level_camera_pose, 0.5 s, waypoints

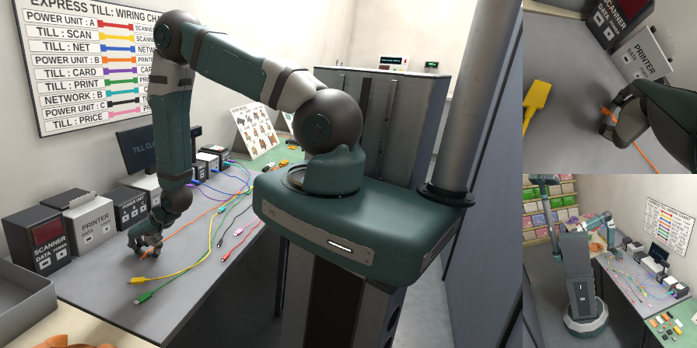R -289 546 749, 4 99 12, -94 0 33, 1, tips 18 35 106, 19 56 107, 6 45 63. Base. Camera 1343, 2 36 93, 100 -5 0
R428636437504599512406500533001t500500500i500500500m500500500 B500500500

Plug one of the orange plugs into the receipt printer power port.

R421637427501600502408500538000t500502500i500497499m500500501
